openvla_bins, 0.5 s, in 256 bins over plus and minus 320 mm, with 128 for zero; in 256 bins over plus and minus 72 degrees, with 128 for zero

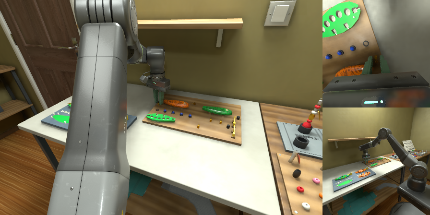R -12 -32 788, 3 85 53, -80 -29 52, 20. Base. Camera 421, -3 -85 -53

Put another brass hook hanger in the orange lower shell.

128 129 129 129 128 128 0 128 128 128
